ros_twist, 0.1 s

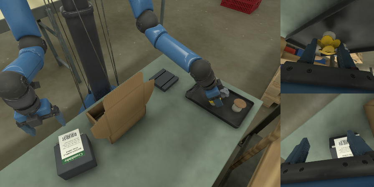R 504 -236 941, 0 0 -100, 0 100 0, 94. L 603 466 870, 20 52 -83, -94 35 0, 50. Base. Camera 907 -26 1476, -60 23 -77, 38 93 -2

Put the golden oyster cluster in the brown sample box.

right_twist: {linear: {x: 0.000, y: 0.000, z: 0.000}, angular: {x: 0.00, y: 0.00, z: 0.00}}
right_gripper: {position: 0.094}
left_twist: {linear: {x: -0.070, y: -0.075, z: 0.098}, angular: {x: -0.09, y: 0.03, z: -0.18}}
left_gripper: {position: 0.048}
cmd_vel: {linear: {x: 0.000, y: 0.000}, angular: {z: 0.00}}
